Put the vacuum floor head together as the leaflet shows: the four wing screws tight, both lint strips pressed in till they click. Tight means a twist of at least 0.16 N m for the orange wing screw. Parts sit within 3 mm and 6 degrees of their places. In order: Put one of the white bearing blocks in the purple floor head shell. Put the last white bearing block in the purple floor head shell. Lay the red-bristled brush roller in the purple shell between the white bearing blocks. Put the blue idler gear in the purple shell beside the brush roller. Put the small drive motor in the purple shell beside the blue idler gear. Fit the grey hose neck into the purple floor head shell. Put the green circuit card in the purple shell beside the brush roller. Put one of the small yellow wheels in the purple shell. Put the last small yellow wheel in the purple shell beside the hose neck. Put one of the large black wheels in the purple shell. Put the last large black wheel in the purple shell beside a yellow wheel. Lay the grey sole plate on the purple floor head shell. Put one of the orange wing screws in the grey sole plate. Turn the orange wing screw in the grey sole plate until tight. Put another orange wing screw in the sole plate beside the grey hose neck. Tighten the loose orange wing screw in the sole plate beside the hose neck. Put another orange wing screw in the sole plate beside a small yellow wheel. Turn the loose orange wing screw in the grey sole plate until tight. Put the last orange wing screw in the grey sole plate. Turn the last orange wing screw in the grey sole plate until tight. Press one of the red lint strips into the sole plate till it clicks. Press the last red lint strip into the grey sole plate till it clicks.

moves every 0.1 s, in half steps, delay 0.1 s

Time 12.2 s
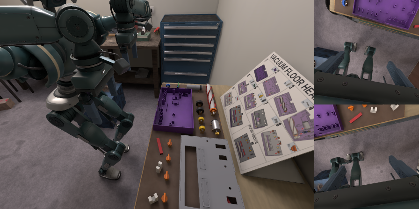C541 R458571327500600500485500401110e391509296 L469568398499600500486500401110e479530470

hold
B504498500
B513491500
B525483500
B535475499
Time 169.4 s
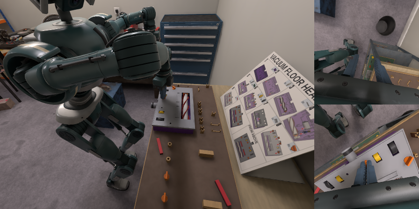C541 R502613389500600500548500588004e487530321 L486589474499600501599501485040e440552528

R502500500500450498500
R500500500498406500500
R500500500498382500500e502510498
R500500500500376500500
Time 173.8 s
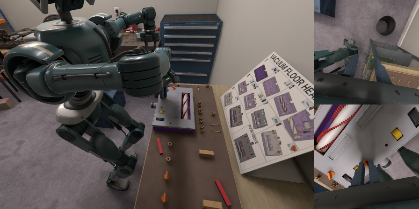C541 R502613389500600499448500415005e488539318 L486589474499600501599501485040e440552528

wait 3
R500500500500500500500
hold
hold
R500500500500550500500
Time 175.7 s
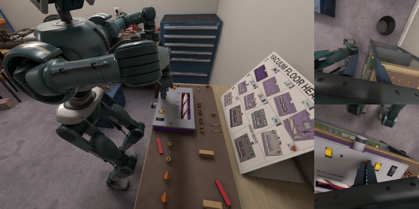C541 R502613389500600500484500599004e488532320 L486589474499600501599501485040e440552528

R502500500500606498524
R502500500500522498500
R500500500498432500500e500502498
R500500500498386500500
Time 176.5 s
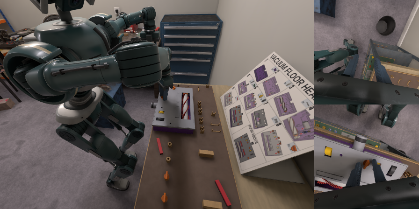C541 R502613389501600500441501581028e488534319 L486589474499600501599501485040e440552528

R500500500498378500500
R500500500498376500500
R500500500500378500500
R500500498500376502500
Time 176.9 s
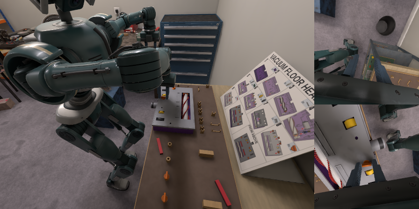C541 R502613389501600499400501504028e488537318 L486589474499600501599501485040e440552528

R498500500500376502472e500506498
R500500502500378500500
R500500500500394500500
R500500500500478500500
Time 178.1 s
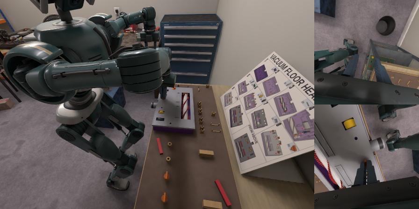C541 R502613389500600500407500538004e488536319 L486589474499600501599501485040e440552528

R502500500500622500500
R502500500500624500500
R502500500500624498500
R502500500500622498500
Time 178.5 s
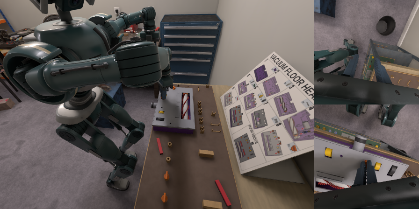C541 R502613389500600499484501599004e488532320 L486589474499600501599501485040e440552528

R502500500500614498500e496480507
R502500500500572498500
R502500500500528498500
hold
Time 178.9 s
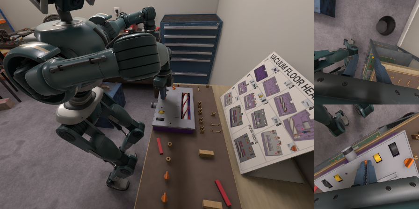C541 R502613389500600500547500588004e487530321 L486589474499600501599501485040e440552528

hold
R502500500500450500524
R502500500500400500500
R500500500498378500500
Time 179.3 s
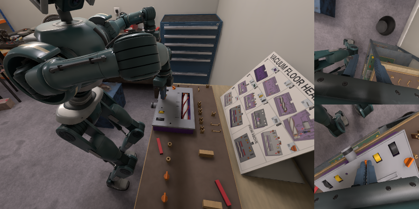C541 R502613389500600500536500593007e487531321 L486589474499600501599501485040e440552528

R498500500500378498500
R498502500500376500500e501510494
R500500500500378500500
R500500500498376500500
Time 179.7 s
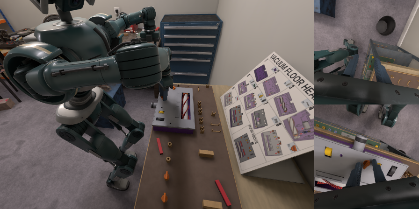C541 R502613389501600500441501580028e488534319 L486589474499600501599501485040e440552528

R500500500500378500500
R500500500500378500500
R500500500500376500500e500506498
R500502500498378502500
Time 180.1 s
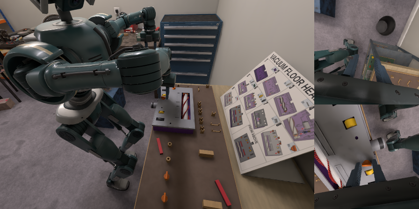C541 R502613389501600500401501515028e488537318 L486589474499600501599501485040e440552528

R500500500498376500472
R500500500500376500500
R500500498500394500500
R500500500500478500500
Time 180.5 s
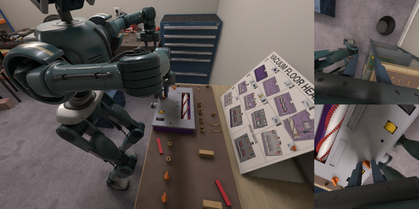C541 R502613389501600500434500425014e488539318 L486589474499600501599501485040e440552528

R500500500500566500500e500492502
R500500500500612500500
R500500502500620500500
R500500502502622500500e499488504
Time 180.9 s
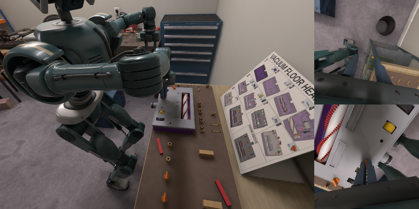C541 R502613389501600499408500461004e488538318 L486589474499600501599501485040e440552528

R500500502502622500500
R500500502502622498500
R502500502502622498500
R502500502502620498500
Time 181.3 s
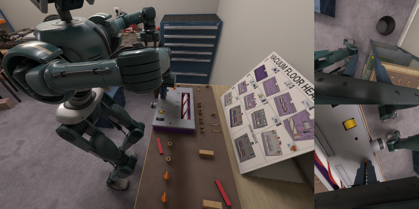C541 R502614389500600499412501547004e488535319 L486589474499600501599501485040e440552528

R502500502502622498500e497484503
R502500502502622498500
R502500502500622498500
R502500500500622498500
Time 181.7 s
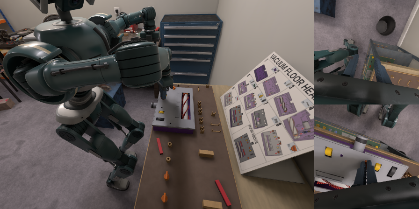C541 R501614389500600499481501598004e488533320 L486589474499600501599501485040e440552528

R502500500500620498500
R502500500500610498500
R502500500500598498500e496480507
R502500500500582498500
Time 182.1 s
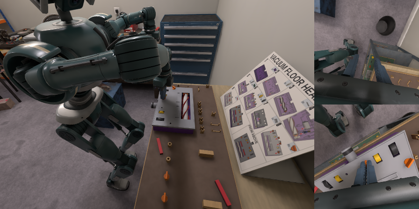C541 R502614389500600500560500580004e487530321 L486589474499600501599501485040e440552528

R502500500500562498500
R502500500498536500500
R502500500498516500500
hold
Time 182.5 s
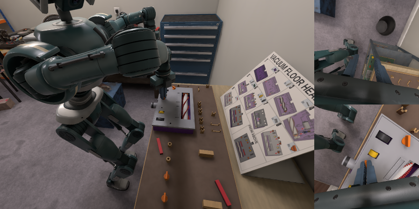C541 R502614389500600500584500554004e487528322 L486589474499600501599501485040e440552528

hold
R502500500500502498514
R502500500500502498510
hold
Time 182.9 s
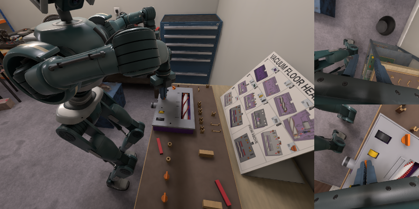C541 R502614389501600500585500552010e487528322 L486589474499600501599501485040e440552528

hold
hold
R498494500
R498488500
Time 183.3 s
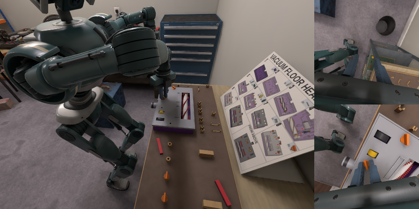C541 R502613389501600500585499552014e487528322 L486589474499600501599501485040e440552528

R500480500
R501476496500498500500
R500476482500486500500
R500482463500472500506
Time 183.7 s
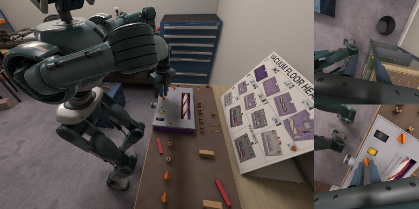C541 R502609388501600500583499555014e486526319 L486589474499600501599501485040e440552528

R499486440500456502500
R500488422500442502500
R499490408500430500500
R500492398498422500500
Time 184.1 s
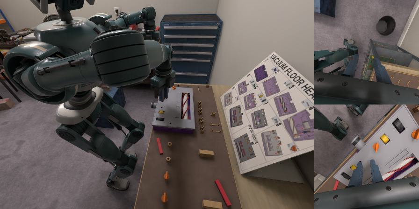C541 R502606373500600500556500583020e480526304 L486589474499600501599501485040e440552528

R499492391498418500500e446506411
R498494393498418500500e440508416
R498496393498418500500e436514419
R498498395500420502500e434518426
